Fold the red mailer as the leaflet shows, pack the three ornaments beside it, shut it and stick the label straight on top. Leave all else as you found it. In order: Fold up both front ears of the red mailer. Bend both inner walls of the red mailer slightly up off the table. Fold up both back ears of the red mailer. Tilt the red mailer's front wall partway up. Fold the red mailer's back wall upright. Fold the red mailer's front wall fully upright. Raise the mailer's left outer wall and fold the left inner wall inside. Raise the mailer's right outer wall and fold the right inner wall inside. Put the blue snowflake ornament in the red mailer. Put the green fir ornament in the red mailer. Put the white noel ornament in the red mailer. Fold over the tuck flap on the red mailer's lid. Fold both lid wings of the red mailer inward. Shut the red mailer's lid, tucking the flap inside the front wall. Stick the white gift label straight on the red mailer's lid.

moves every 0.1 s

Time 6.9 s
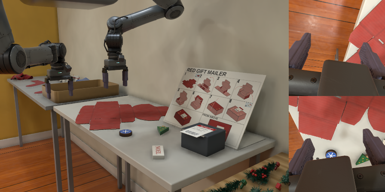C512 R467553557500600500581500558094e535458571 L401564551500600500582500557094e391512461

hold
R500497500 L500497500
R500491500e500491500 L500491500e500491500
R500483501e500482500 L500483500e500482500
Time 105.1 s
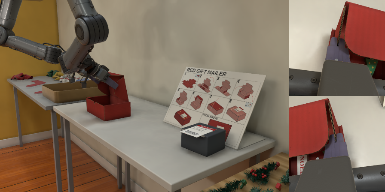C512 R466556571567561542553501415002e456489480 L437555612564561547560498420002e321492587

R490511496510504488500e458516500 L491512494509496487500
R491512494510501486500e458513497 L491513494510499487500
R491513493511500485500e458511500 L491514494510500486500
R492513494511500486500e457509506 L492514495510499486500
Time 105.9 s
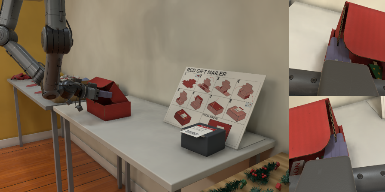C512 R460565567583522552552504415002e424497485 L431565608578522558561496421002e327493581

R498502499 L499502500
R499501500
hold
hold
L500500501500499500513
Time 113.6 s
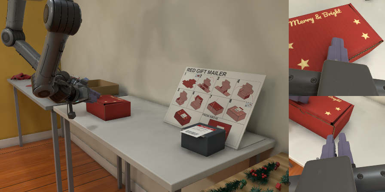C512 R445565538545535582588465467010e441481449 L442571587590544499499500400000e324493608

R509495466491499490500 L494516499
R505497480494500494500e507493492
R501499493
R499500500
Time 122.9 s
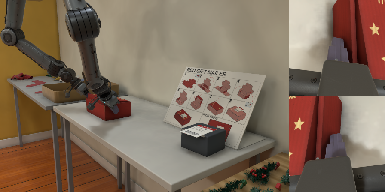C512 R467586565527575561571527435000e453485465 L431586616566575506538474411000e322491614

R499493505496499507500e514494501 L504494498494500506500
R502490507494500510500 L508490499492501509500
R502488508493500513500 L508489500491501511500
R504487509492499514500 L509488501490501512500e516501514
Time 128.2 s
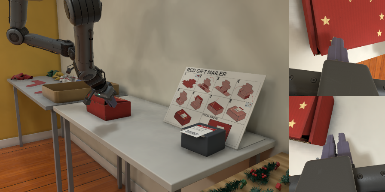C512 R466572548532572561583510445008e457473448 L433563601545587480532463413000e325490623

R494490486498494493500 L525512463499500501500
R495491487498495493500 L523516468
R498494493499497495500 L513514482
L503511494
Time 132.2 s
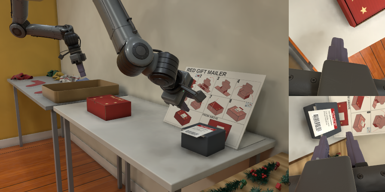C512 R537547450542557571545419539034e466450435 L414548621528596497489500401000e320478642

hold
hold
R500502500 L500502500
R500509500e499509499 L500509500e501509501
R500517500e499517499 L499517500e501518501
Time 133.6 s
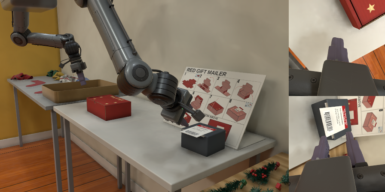C512 R537560450542557570545419538034e466463434 L413561621527596497489500401000e320491642

R502513507502500497500
R504527515504500495500
R503534520505500495500
R506531518504501495500
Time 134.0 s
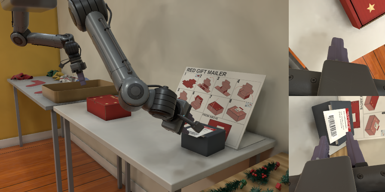C512 R539569455545551573540415535034e462481446 L413561621527596497489500401000e320491642

R507523517502501497500e503524532
R508515516e507507516
R508509511e506501508
R505506508500500500500e504500505
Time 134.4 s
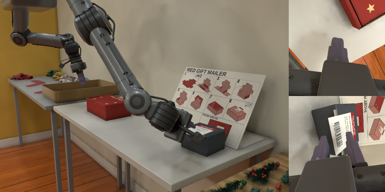C512 R541576461547548574538413533034e463487456 L414561621528596497489500401000e320491642

R503503505e503500502
hold
hold
R500500499500500500466
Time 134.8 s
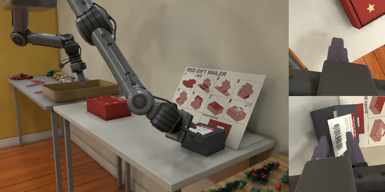C512 R542577462547548574538413532034e464487457 L413561621528596497489500401000e320491642

hold
hold
hold
hold
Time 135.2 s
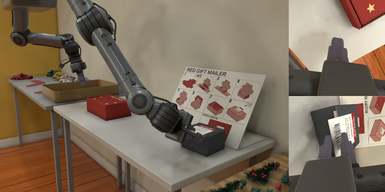C512 R542577462547548574538413532010e464488457 L413561621528596497489500401000e320491642

hold
hold
hold
R501504501
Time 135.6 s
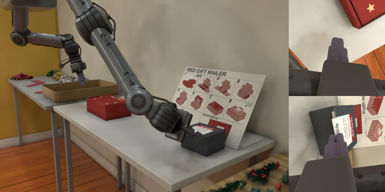C512 R542576462547546575536412532002e464487457 L413561621528596497489500401000e320491642

R501500501499501501500
R501495500500501500500
R499488499501501499500
R499479498503500497500
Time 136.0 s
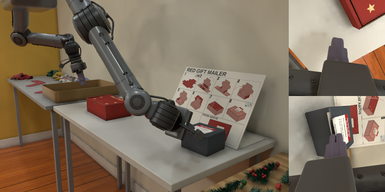C512 R542572463549544576534411530000e462485452 L413561621528596497489500401000e320491642

R499474497504500496500
R499473499504500495500
R498474499504500495500
R498476499504500495500
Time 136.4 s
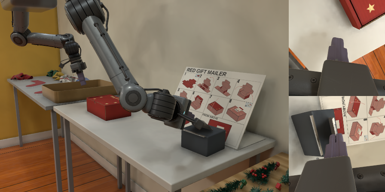C512 R542561462551536578528407524000e460478442 L413561621528596497489500401000e320491642

R499485500
R500495501501500499500
R500499501
hold
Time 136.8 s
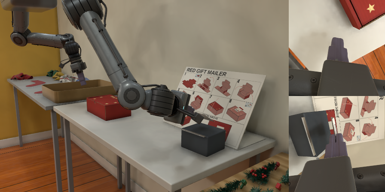C512 R541557462552533579526406522000e459476440 L413561621528596497489500401000e320491642

R499500501
R494501508 L503500499499499500500
R487501517501500499500 L506500498498498500500
R479500528 L510500496498497499500
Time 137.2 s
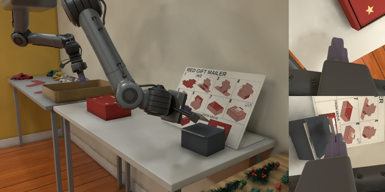C512 R539557464552533579525406522000e459474437 L414561620528596496490499401000e321492642

R472500536501501499500 L512501496497496499500
R470500538 L513501495497495499500
R470500539 L513500496497496499500
R470500539501500499500 L514501495496496499500
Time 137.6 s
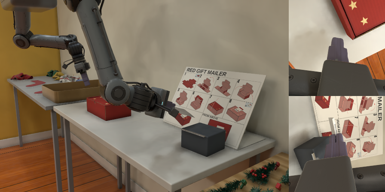C512 R526557482554531578524405521000e460464432 L420561618529595494497494400000e325495640

R470500540 L514501496496496499500
R469500540501501499500e502500501 L513500496497495499500
R470500539501501499500 L513500495497495499500
R471500539501500499500 L513501495497496499500
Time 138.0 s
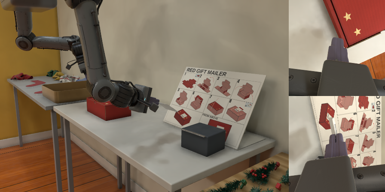C512 R512557499556529578523405519000e460464432 L426562616531594490503489401000e329497637

R470500539501500499500 L513501496497496499500
R470500540501501499500 L514500496496496499500
R470501539 L513500496496496499500
R470501539501500499500 L514501495497496499500
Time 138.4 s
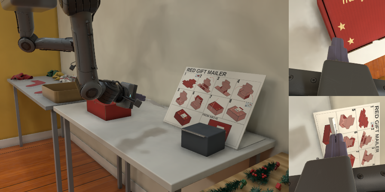C512 R501557514557528577522404518000e457469433 L431562615533594488509484402000e334500635

R470500539 L514501495497496499500
R470500540501500499500 L513500495497496499500
R471500539501501499500 L513500496497495499500
R471500539501501499500 L513501496496495499500
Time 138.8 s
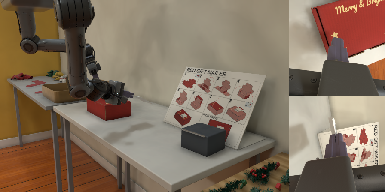C512 R486557534558526577521404517000e452479438 L438562612536592485516479404000e338502632

R470499539501500499500e487524517 L513501495496496498500
R471500539501501499500e487524520 L513500495497496498500
R470500539501501499500 L513500495497496499500
R470500539 L513500496497496499500
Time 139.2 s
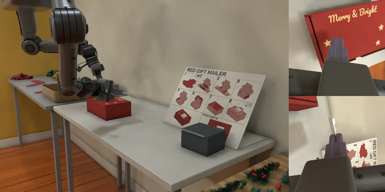C512 R472557551559523577519403515000e445489446 L444563610539591483521473406000e341503630

R470500539501500499500 L514501496497496499500
R470500539501501499500 L513501496497496499500
R470501539501501499500 L513501495496495499500
R470500539 L513500496496495499500
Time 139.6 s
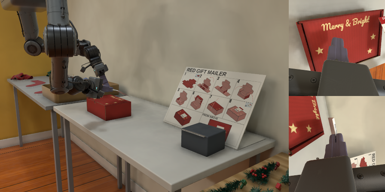C512 R459557568561521577518402513000e435500458 L450563608541589481527468409000e345505627

R471501538501500499500 L513500496497496499500
R475510533 L514500495497496499500
R480518526500501499500 L513501495497496499500
R488518513e488508522 L512504491
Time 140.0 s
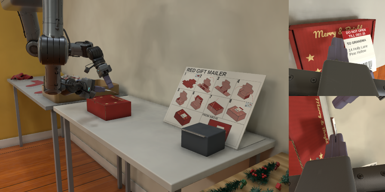C512 R448561583562520576516402512000e424506471 L456563606544587479532463413000e349506625

R495514503 L510507487
R499512497 L511508484
R498512498 L510508485
R497512499 L509509487
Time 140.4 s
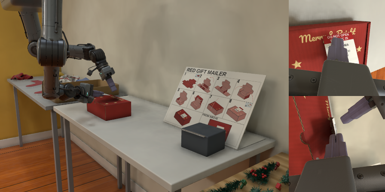C512 R446567583562520576516402512000e422508475 L461567600544587479533463413000e352507622

R498512499 L510508487
R499510498 L509507488
R499508499 L507505490
R499506499 L504504493
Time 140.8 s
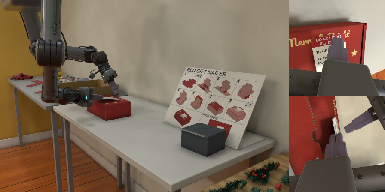C512 R445572583562520576516402512000e420508478 L465570595544587479533463413000e356507619

L502502496
R500501500 L501501498
R500501500
hold
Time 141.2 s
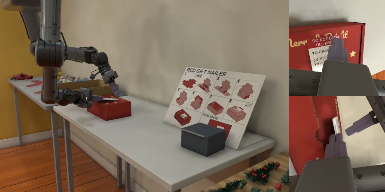C512 R445573583562520576516402512000e420508478 L465570594544587479533463413000e357507619

hold
L500507501
L500513501
L499512500
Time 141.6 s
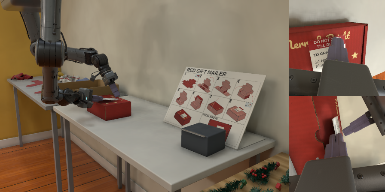C512 R445573583562520576516402512000e420508478 L465573594544587479533463413000e357507619

R500500500500500500512 L499508499
L499505499
hold
hold
